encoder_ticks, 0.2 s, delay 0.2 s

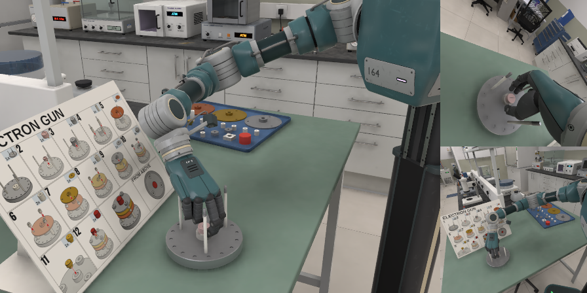R joints 64 30 -74 80 100 -68 -61, 533 5 51, 0 1 -100, -20 98 1, 34, tips 15 22 125, 24 71 125, 6 71 126, -10 41 62, -22 40 57. Torso joints 752. Base. Camera 805 635 523, -40 -82 -41, -90 44 -1
2777,2386,1206,2958,3182,1276,1352,34,15,22,125,24,71,125,6,71,126,-10,41,62,-22,40,57,752,0,0,2048

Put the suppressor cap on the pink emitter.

2824,2398,1233,2999,3198,1228,1406,34,15,23,125,23,71,125,6,71,126,-10,41,66,-22,40,58,752,0,0,2048
